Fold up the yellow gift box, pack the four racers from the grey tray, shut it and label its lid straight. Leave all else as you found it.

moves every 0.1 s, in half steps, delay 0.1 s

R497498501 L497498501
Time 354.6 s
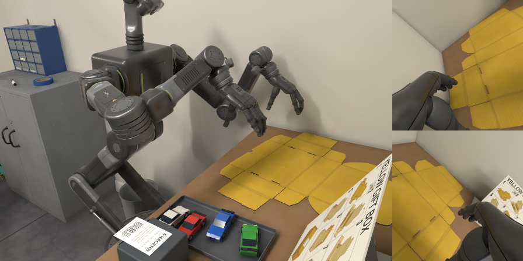C524 R530598470500600500587500450096t515488623i521606624m504606625r487607622l472604602e455571427 L578613541500600500413500550096t515512623i521394624m504394625r487393622l472396602e529627590

R497492501 L497492501
R497480501e495474502 L497478501e500480504
R497462501e489450503 L497460501e498460508
R496444503499500497500e485432506 L497446501499500497500e494444510
R495438502e487432507 L496440503e496440507
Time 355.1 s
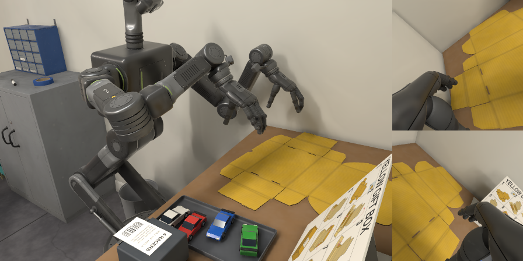C524 R530594470500600500587500450096t515488623i521606624m504606625r487607622l472604602e455566427 L578610541500600500413500550096t515512623i521394624m504394625r487393622l472396602e529623590

R497440501e489434508 L497440501e499440506
R498448499e492442507 L500446500e497442505
R500454500e492446507 L500454500e494446506
R500454500e493446508 L500454500e492448507
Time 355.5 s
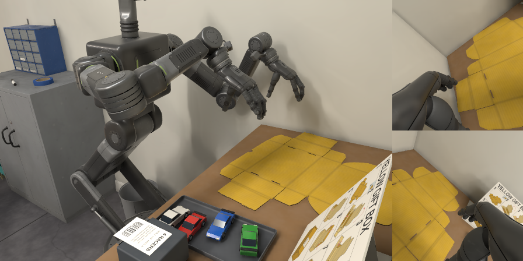C524 R530584470501600500587499450096t515488623i521606624m504606625r487607622l472604602e452554429 L578599541501600500413501550096t515512623i521394624m504394625r487393622l472396602e528612591

R500452500e493444505 L497452501e494446506
R497452501e494446506 L497452501e495448504
R497454501e495448504 L497456501e497450505
R497458501e495452504 L500458500e497452505
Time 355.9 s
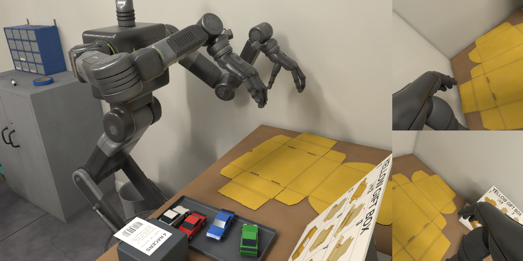C524 R530575470501600500587499450096t515488623i521606624m504606625r487607622l472604602e451544430 L578590541501600500413501550096t515512623i521394624m504394625r487393622l472396602e527602593

R500460500e495452504 L500458500499500502500e496452507
R498468499e496456503 L497466501e492456507
R498480499501500503500e497468501 L497480501e492470510
hold
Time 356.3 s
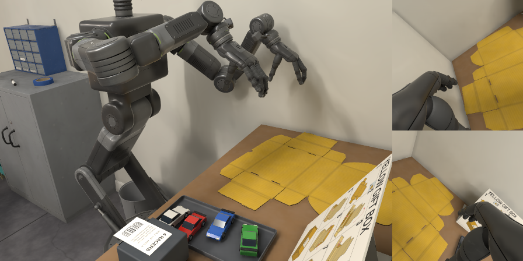C524 R530567470500600500587499450096t515488623i521606624m504606625r487607622l472604602e450534430 L578583541500600500413500550096t515512623i521394624m504394625r487393622l472396602e526593594

R497498501500500500500
hold
hold
hold
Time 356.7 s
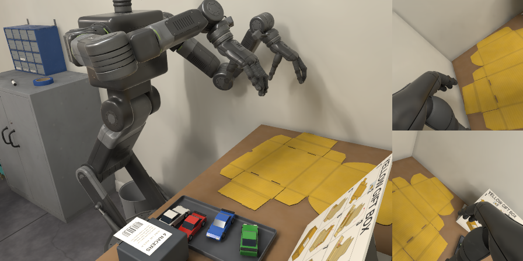C524 R530567470500600500587500450096t515488623i521606624m504606625r487607622l472604602e450533430 L578583541500600500413500550096t515512623i521394624m504394625r487393622l472396602e526592595

hold
R498500503503500499500
R502504508507502499500
R506508515515502497500e500506500
R508512523524504495500e498510499
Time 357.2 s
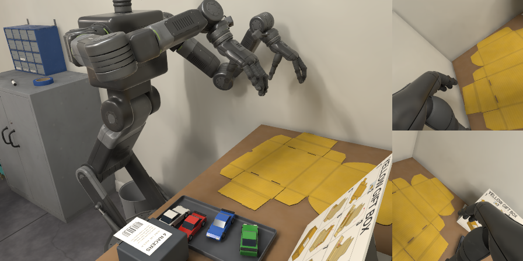C524 R530567470500600502586501450096t515488623i521606624m504606625r487607622l472604602e450533430 L578582541500600500413500550096t515512623i521394624m504394625r487393622l472396602e526592595

R509516530531506494500e495510497
R509520537539510492500e495518497
R512520544548512492500e491520495
R513522551557514493500e490528494
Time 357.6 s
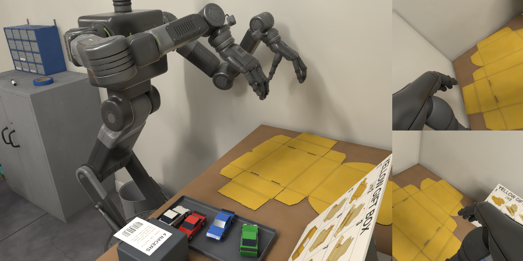C524 R532570475503599517585506448096t515488623i521606624m504606625r487607622l472604602e449535430 L578582541500600500413500550096t515512623i521394624m504394625r487393622l472396602e525591595

R516516554564518492500e486528492
R517512555572524494500e487536495
R518502554580528496500e482534492
R521492553588532498500e482538495
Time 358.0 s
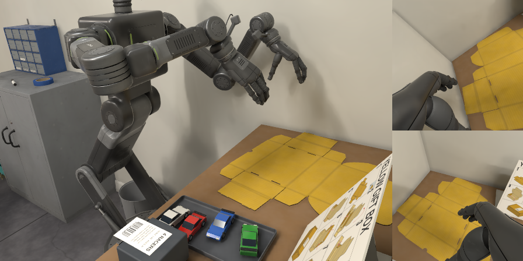C524 R536574488513582556579526444096t515488623i521606624m504606625r487607622l472604602e446541429 L578582541500600500413500550096t515512623i521394624m504394625r487393622l472396602e526592595

R521486544594536500500e477536492
R525476532599540503500e476540494
R527470517606542506500e473542494
R526456515617540512500e478550499
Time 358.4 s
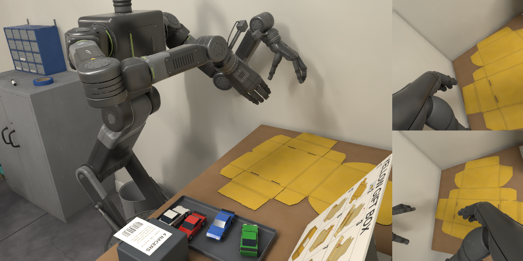C524 R541571497527545585569553450096t515488623i521606624m504606625r487607622l472604602e443547427 L578582541500600500413500550096t515512623i521394624m504394625r487393622l472396602e526592595

R520430534633532517500e488564509
R510402556643520518500e503580523
R503386557648512518500
R502388529648508523500
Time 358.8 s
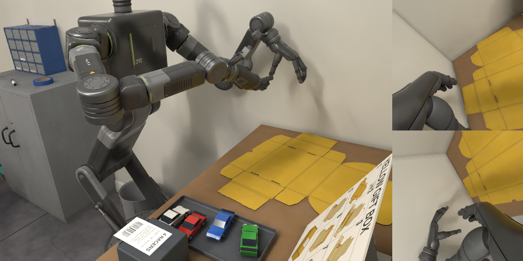C524 R547555503549467581553585503096t515488623i521606624m504606625r487607622l472604602e440559429 L578582541500600500413500550096t515512623i521394624m504394625r487393622l472396602e526592595

R505402491649508528500
R510428453651510533500
R512464424648510539500
R513502407648510543500e484600569
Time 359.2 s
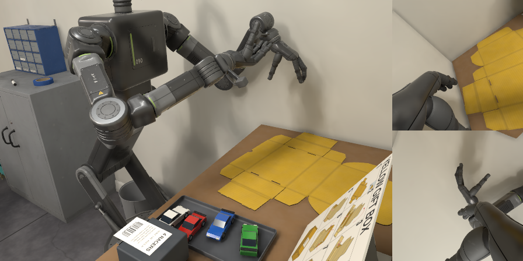C524 R549536501564425520542555572096t515488623i521606624m504606625r487607622l472604602e442577437 L578582541500600500413500550096t515512623i521394624m504394625r487393622l472396602e526592595

R511540401641510546500e477598574
R507576405638510549500e473592577
R498604417634510552500e469584577
R487624429630510550500e463576578
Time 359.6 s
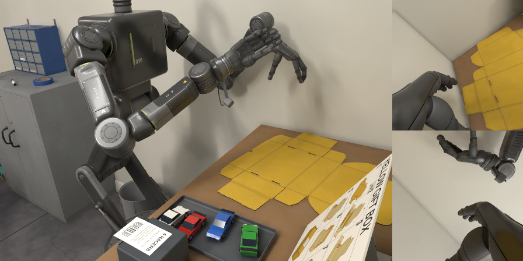C524 R552543480581462456542486590096t515488623i521606624m504606625r487607622l472604602e438594450 L578582541500600500413500550096t515512623i521394624m504394625r487393622l472396602e526592595

R471636436625512551500e457568577
R455634441612518549500e456556567
R442622447596522546500e457544556
R436610458581524543500e462534548
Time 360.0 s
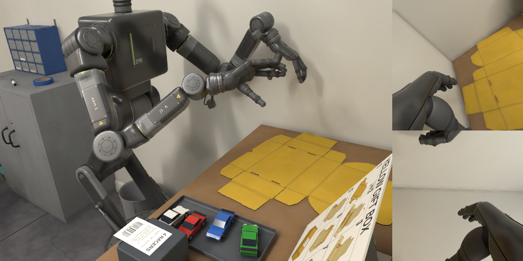C524 R550567468580525446558444559096t515488623i521606624m504606625r487607622l472604602e430606463 L578582541500600499413500550096t515512623i521394624m504394625r487393622l472396602e526592595

R432600469572522540500e465526542
R430590482565520536500e467524539
R431578492557516534500e470520534
R436568499550514530500e475516529
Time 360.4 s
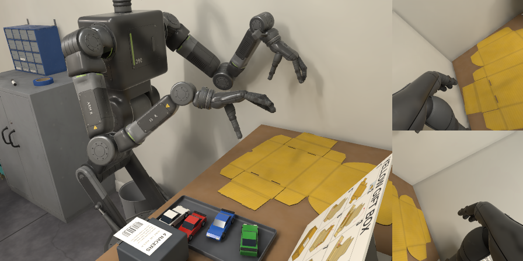C524 R537591461560571462580442517096t515488623i521606624m504606625r487607622l472604602e423612471 L578582541500600500413500550096t515512623i521394624m504394625r487393622l472396602e526592595

R442558502543512526500e476512526
R448546503536512522500e478510522
R457534503527510517500e484506516
R468526505520506513500e489506512
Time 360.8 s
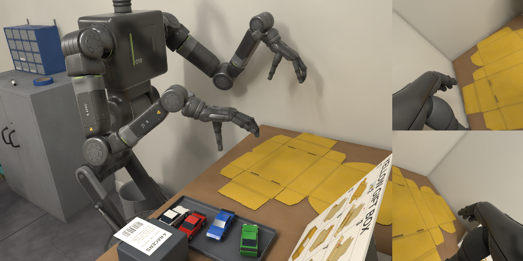C524 R524605462541590486590458491096t515488623i521606624m504606625r487607622l472604602e418615476 L578582541500600500413500550096t515512623i521394624m504394625r487393622l472396602e526592595

R476518505513504510500e492504510
hold
R495500502
R497498501502500501500
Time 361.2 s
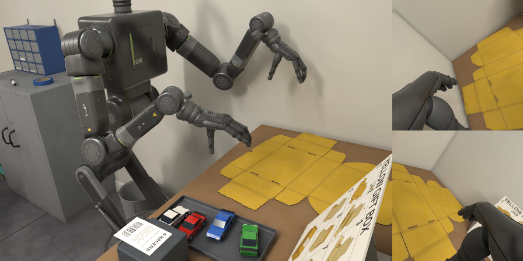C524 R519609463534594494592465484096t515488623i521606624m504606625r487607622l472604602e416616478 L578582541500600500413500550096t515512623i521394624m504394625r487393622l472396602e526592595

hold
R498498499500500500500
hold
B499492496
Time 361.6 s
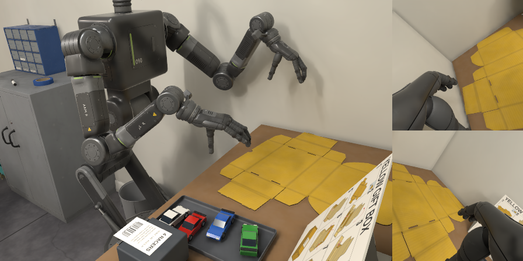C524 R518609463534594495593466484096t515488623i521606624m504606625r487607622l472604602e416616478 L578582541500600500413500550096t515512623i521394624m504394625r487393622l472396602e526592595

B498478490
B496463483
L487494486503500499500 B495453478
B495450477
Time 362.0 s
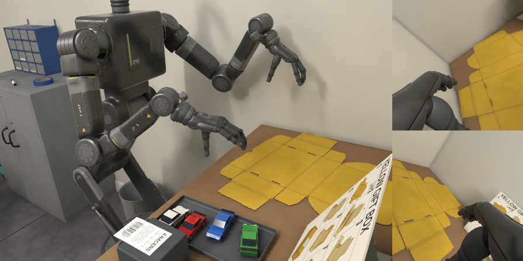C524 R513609456533594493592466482096t515488623i521606624m504606625r487607622l472604602e409616472 L574583533499600499415500552096t515512623i521394624m504394625r487393622l472396602e522592586

L496496500 B496455479
B497469486
B499485493
hold
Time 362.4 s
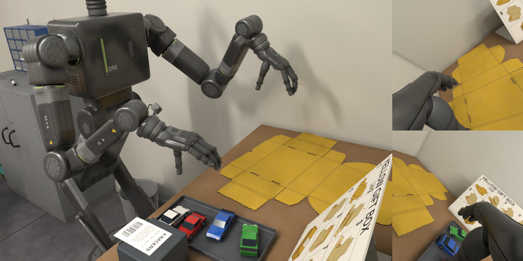C524 R494610434534594492591465476096t515488623i521606624m504606625r487607622l472604602e394616459 L559582506500600501418500557096t515512623i521394624m504394625r487393622l472396602e514591566

hold
L502500501
hold
hold
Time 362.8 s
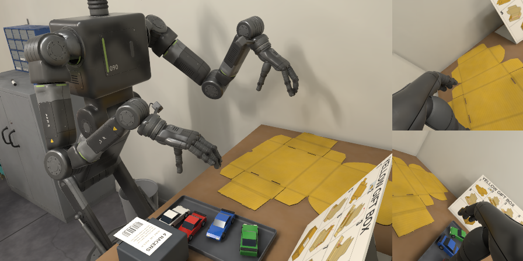C524 R495609436533594491591466476096t515488623i521606624m504606625r487607622l472604602e394616459 L561583509499600500418500557096t515512623i521394624m504394625r487393622l472396602e513591565

hold
hold
hold
hold
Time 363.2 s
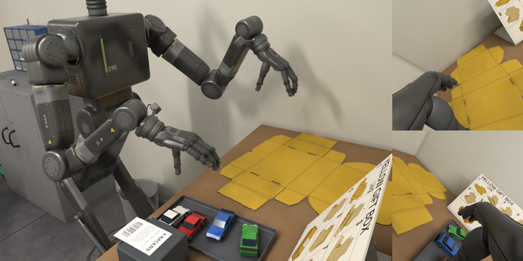C524 R494610434533594491591466476096t515488623i521606624m504606625r487607622l472604602e393616459 L560582507500600500418500557096t515512623i521394624m504394625r487393622l472396602e513591565

Li499500500m500505500r500501500
Li497500500m500529496r500518501l500505503
Li496500500m501553477r500547490l503533506
Li495500500m502553460r502563461l507560489
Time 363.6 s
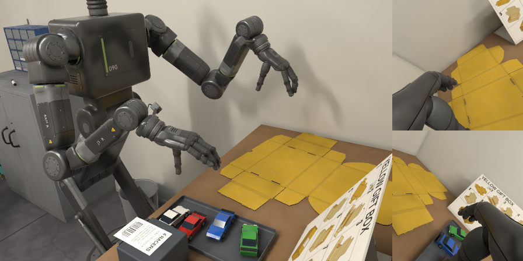C524 R494610435533594491591466476096t515488623i521606624m504606625r487607622l472604602e393616459 L561582507500600500418500557096t515512623i520394624m504403625r487398622l472397603e513591565

Lm502531455r503544450l507557460
Lm501511471r502518458l502530455
Lm500501489r501502480l501505469
Lm500501497l501499489
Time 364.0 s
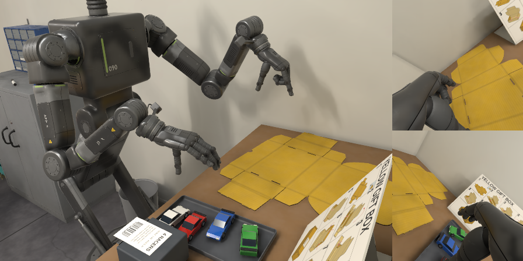C524 R494610435533594491591466476096t515488623i521606624m504606625r487607622l472604602e393616459 L561582507500600500418500557072t515512623i515395624m506456578r490459574l478462572e513591565

Lr500500497l501500496
hold
Ll500500499
Ri501500500m501500500r500484501l500495502
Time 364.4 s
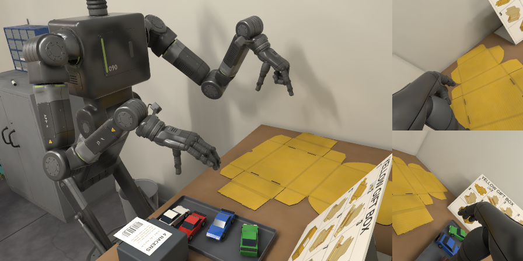C524 R494610435533594491591466476096t515488623i521606624m504606625r487607622l472604602e393616459 L561582507500600500418500557072t515512623i515395624m506457575r490460566l479461560e513591565

Ri502500500r500456492l502471507
Ri502500500m502500500r502438465l506442491
Rr503452448l507442463
Rr502478457l505467455
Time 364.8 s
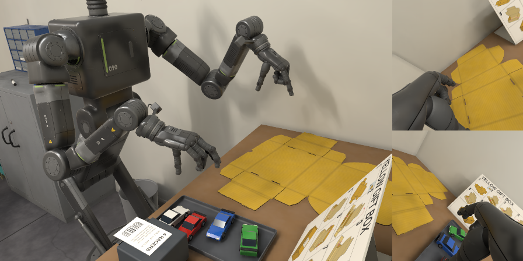C524 R494610435533594491591466476096t515488623i523606624m506606625r488550601l475558603e393616459 L561582507500600500418500557072t515512623i515395624m506457575r490460566l479461560e513591565

Rl501493467
Rr500500495l500500489
Rr500500498l501500498
Rr500500498l500500498
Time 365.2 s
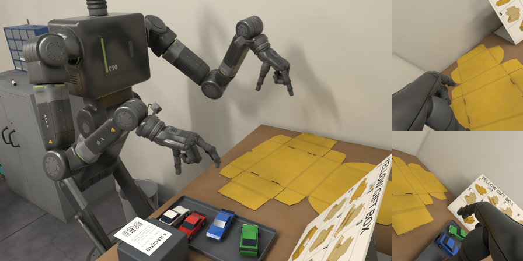C524 R494610435533594491591466476096t515488623i523606624m506606625r490539568l479539562e393616459 L561582507500600500418500557072t515512623i515395624m506457575r490460566l479461560e513591565

Rl500500498
hold
Rr500501499l500500499
hold
Rr500501499
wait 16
R527516506502500508500e523490476 L529530509502494501500
R556532511505500516500e550482464 L561564518501490503500
R578544511505500524500e571472450 L584592526503486504500
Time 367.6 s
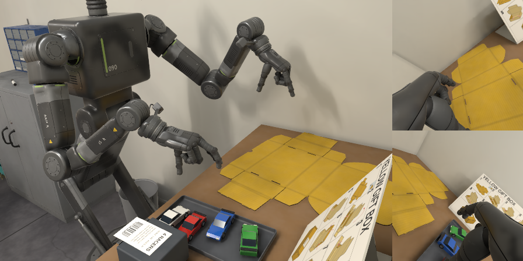C524 R497611435531595492592468476096t515488623i523606624m506606625r490540566l478539560e394615458 L563585508499600501417499556072t515512623i515395624m506457575r490460566l479461560e513592565

R580546512507498524500e577470460 L587592528501486503500
R577546513505498524500e577464460 L586590527502486501500
R575544514505498524500e577458460 L584588526502486501500
R575544514505500524500e579450457 L584588526502484501500
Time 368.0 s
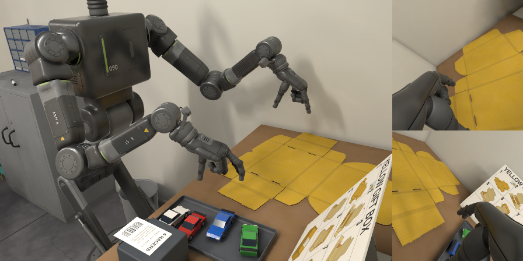C524 R512621438515599496596485476096t515488623i523606624m506606625r490540566l478539560e408610449 L580603513496600502412496548072t515512623i515395624m506457575r490460566l479461560e512594570

R576544512506500522500e582444463 L583588528503484502500
R575546514506500522500e585442471 L584588526502486501500
R569546511507500520500e583446491 L584588526502486501500
R554544510505500516500 L584590526502486501500
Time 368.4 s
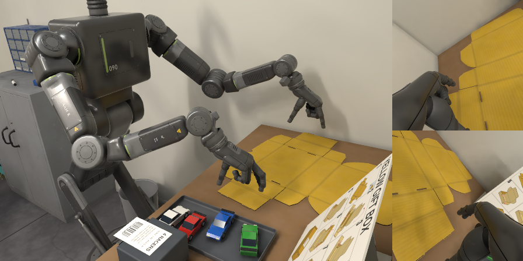C524 R524629440501600499597499476096t515488623i523606624m506606625r490540566l478539560e424600443 L594618517494600503409493540072t515512623i515395624m506457575r490460566l479461560e513592569

R537540507503500511500 L579584523502486501500
R520536504502500505500 L553574516502490501500
R508534502501500503500 L526558507
R502534501 L506550501
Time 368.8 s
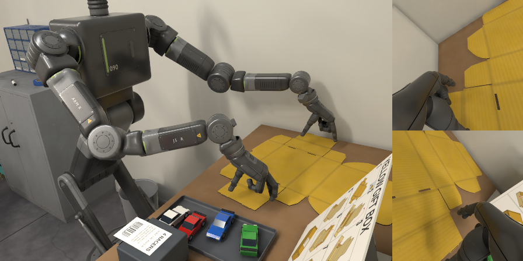C524 R533638442491600502597509476096t515488623i523606624m506606625r490540566l478539560e434594445 L609636522491600503406491532072t515512623i515395624m506457575r490460566l479461560e519584563

R498532503 L500544500
R497522501 L496530500
hold
L496506500
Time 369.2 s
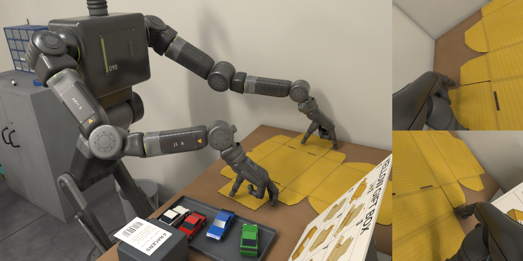C524 R533642442493600501597508476096t515488623i523606624m506606625r490540566l478539560e435595447 L609643522493600503406492532072t515512623i515394623m506457575r490460566l479461560e519582560

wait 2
Rm501501501 Li501500500
L497504501501498503500
Rm501502501
hold
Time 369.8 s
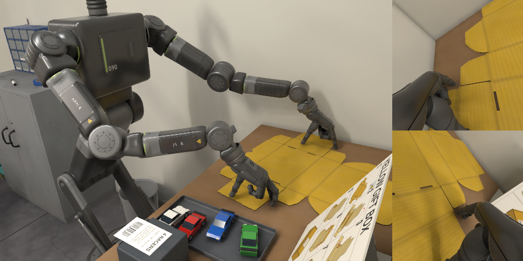C524 R533642442493600501597507476096t515488623i523606624m506605625r490540566l478539560e435595447 L610643522494600503405493532072t515512623i515395624m506457575r490460566l479461560e519582560

L496506500
Rm501503500
R495508504 L491504500
R496506511 L482500499
R490504517 L472498505i501502500
R480502519 L461496513i501504501
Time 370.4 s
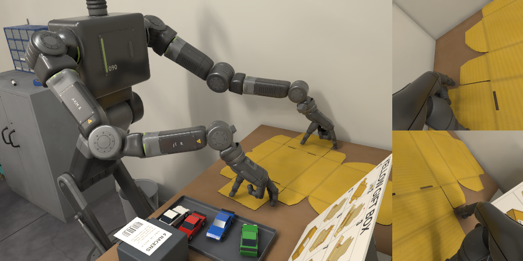C524 R533642442493600501597507475096t515488623i523606624m506607625r490540566l478539560e434595447 L609643522494600503405493531073t515512623i515393623m506457575r490460566l479461560e518584561

R469502519503498504500 L453496519i501506502
R460502519m502497501 L445498524501498503500i500507502
R455502519i501500500m501496501 L442498525i500508503
R456502517501498503500m501495501 L444498526i500509502
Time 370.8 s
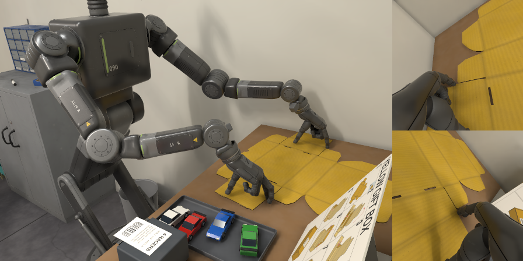C524 R530642446493600502597507476096t515488623i523606624m507611625r490540566l478539560e431598447 L602643525493600503405493531071t515512623i516395624m506457575r490460566l479461560e512593568

R456502517m500495501 L444500526501498503500i500509502
R456502517501498503500m500495501 L444500526i500508502
R455502516m499495501 L444502526i500506502
R455502516501498503500m499495501 L444502526500498504500i500507502
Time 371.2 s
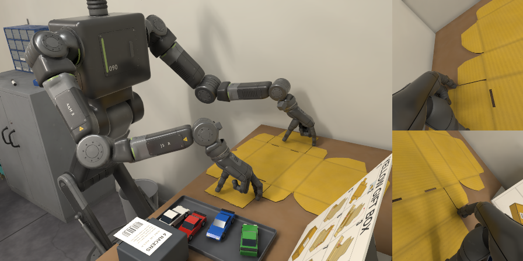C524 R522642449493600501597507477096t515488623i524606624m508608625r490540566l478539560e424602446 L592643530493600503405493530068t515512623i515401625m506457575r490460566l479461560e505600576

R455502516 L444502526
R455504516 L444502526i500506501
R455504516503498504500i500499500 L443502528501498503500i500505501
R455504516 L444502526i500503500
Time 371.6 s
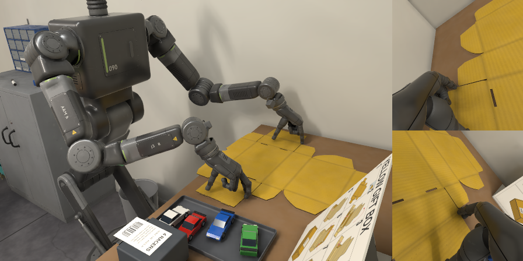C524 R516642452493600501597507478096t515488623i524606624m507606625r490540566l478539560e417605446 L584642534493600502405493529067t515512623i515403626m506457575r490460566l479461560e498605583

R465502513i500499500 L457502520
R478504506 L475502511i501502500
Ri500498500m500497500
Ri500498501
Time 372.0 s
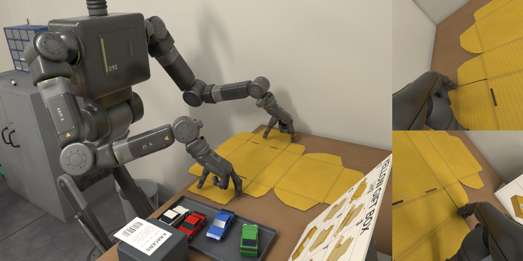C524 R509642455493600502597508478096t515488623i524606624m506606625r490540566l478539560e413606445 L575642538493600502404493528068t515512623i515403626m506457575r490460566l479461560e492607588

Ri499495502
Ri499494502 Li500504501
Ri499495501 B498500500
Ri499495501 B489500500
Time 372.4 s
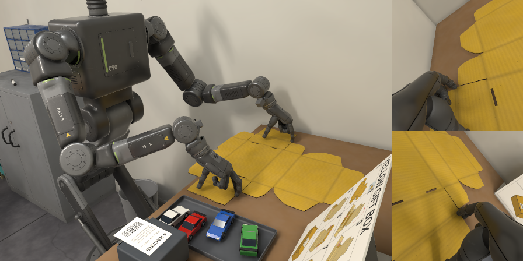C524 R509642455493600502597508479096t515488623i524604625m506606625r490540566l478539560e413606445 L575642539493600502404493528068t515512623i516403626m506457575r490460566l479461560e492607588

Ri499495501 Li500505501 B476501501
Ri500492502m500498501 B464501501
Ri500490503 B462501502
Ri500489503m500499501 B472501501
